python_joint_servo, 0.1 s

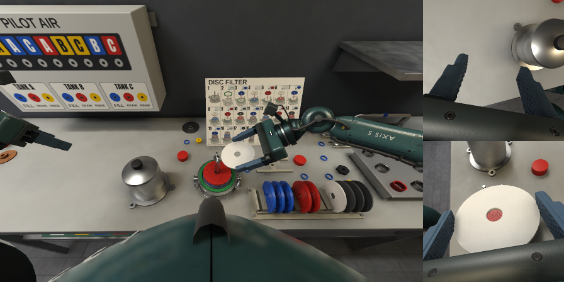R joints 71 60 -84 116 -61 43 -55, 397 -80 202, 0 82 -58, 100 1 1, 97. L joints 135 100 -119 123 -88 82 0, 379 398 271, 38 -17 -91, -42 -91 0, 61. Torso joints 492. Base. Head 0 47. Camera 109 0 560, 68 0 -73, 0 -100 0
right.servo_j([1.245, 1.043, -1.470, 2.021, -1.072, 0.752, -0.956])
right.gripper.move(0.097)
left.servo_j([2.348, 1.744, -2.080, 2.141, -1.535, 1.424, -0.002])
left.gripper.move(0.061)
torso.move(0.492)
base.move(0.000, 0.000, 0.000)
head.move(-0.001, 0.818)

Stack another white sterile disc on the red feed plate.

right.servo_j([1.072, 0.933, -1.393, 1.929, -0.929, 0.635, -1.164])
right.gripper.move(0.087)
left.servo_j([2.348, 1.745, -2.080, 2.141, -1.535, 1.424, -0.002])
